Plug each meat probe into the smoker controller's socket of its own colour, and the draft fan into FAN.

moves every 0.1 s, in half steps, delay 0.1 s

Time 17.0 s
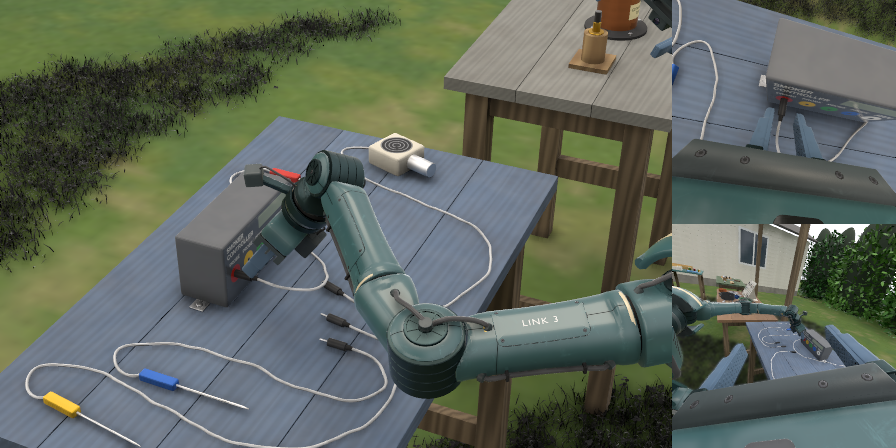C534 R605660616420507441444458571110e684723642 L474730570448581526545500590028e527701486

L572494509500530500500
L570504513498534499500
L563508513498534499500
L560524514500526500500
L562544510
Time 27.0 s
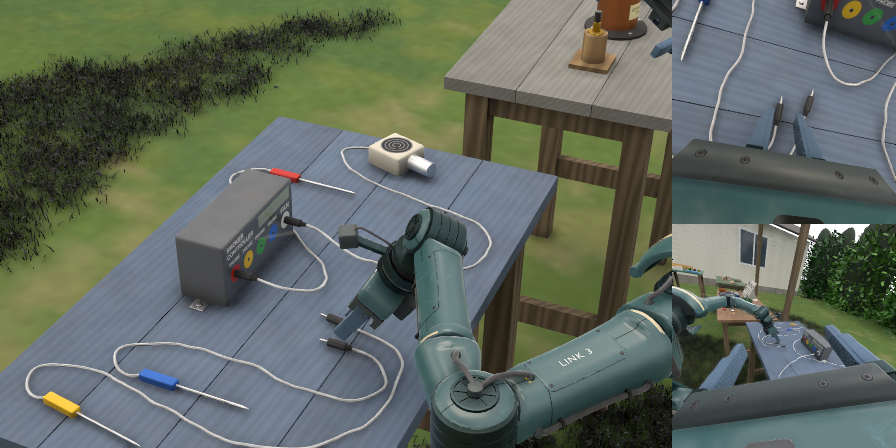C534 R605660616420507441444458571110e684723642 L505739543450583525543499590028e536699454

hold
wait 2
L493510500497500501500
L487522502497502501500
L487526502
L493520500
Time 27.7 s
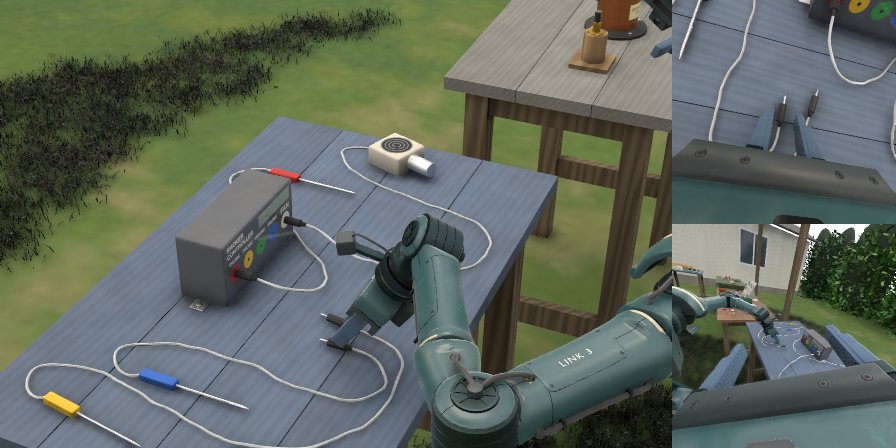C534 R605660616420507441444458572110e684723642 L503743543450583524544500590028e536700455

L496518500
L497516501
L500512500
L500504500
hold
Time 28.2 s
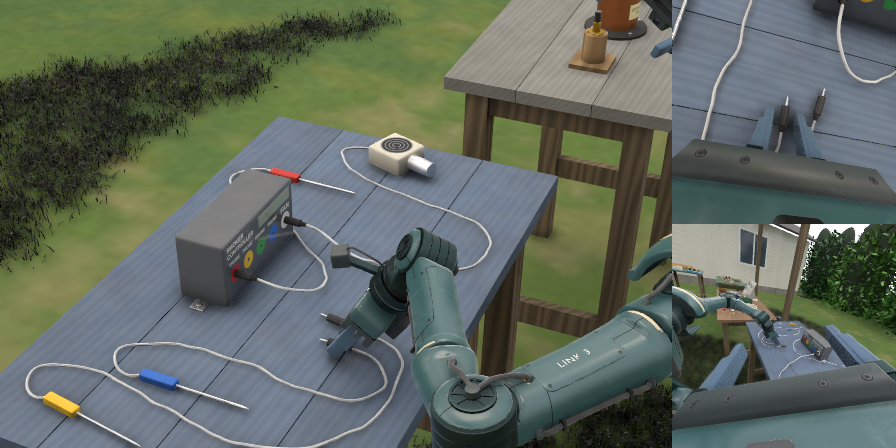C534 R605660616420507441444458572110e684723642 L502746544450583525544500590028e536700455

hold
L500500500500500500472
hold
hold
hold
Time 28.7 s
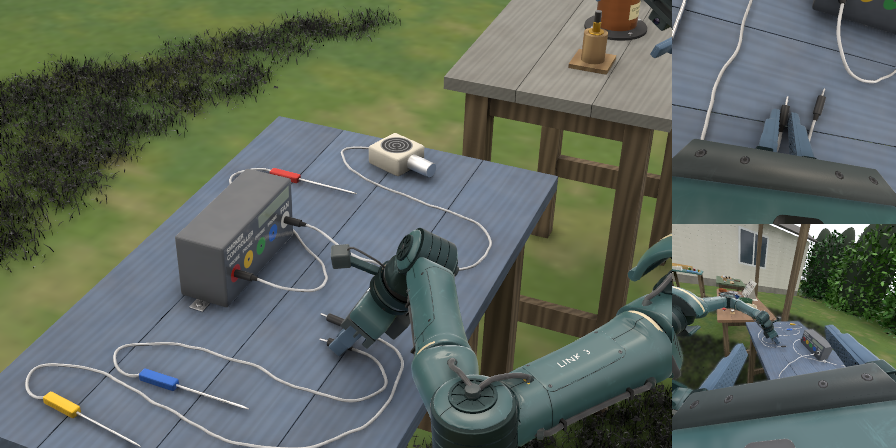C534 R605660616420507441444458572110e684723642 L502746544450583525544500590011e536700455

hold
hold
L498486503
L498458511
L496432521
L493412534e478490543
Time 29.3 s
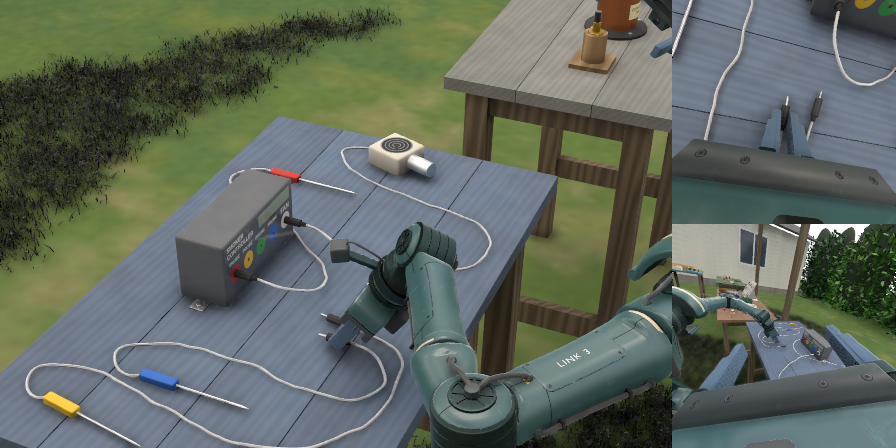C534 R605660616420507441444458572110e684723642 L502741545450583525544500590010e535700457

L491416553
L487434574
L482464593
L479488602499500502500
L478508604
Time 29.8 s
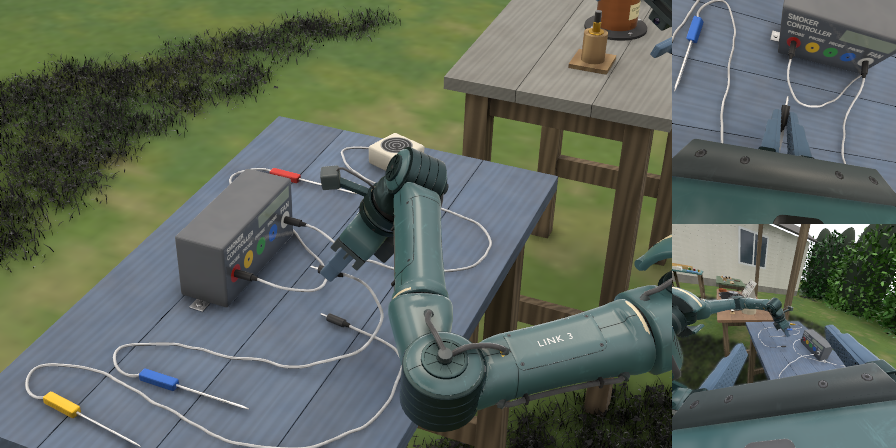C534 R605660616420507441444458572110e683723642 L499725560450583524544500590010e528699474

L478518607
L478520599
L480522589
L478526569
L476536551502498501500
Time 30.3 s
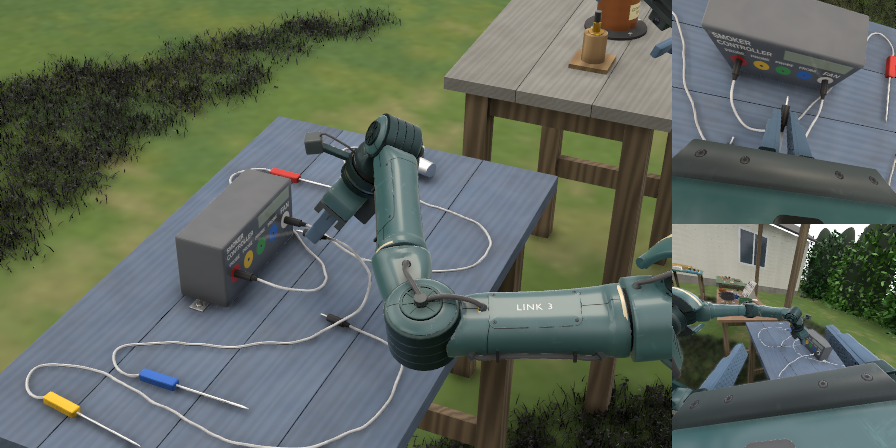C534 R605660616420507441444458572110e683723642 L493729588450583524544501590010e527702504

L474538531
L475530517
L483518508
L492508505
L497502501
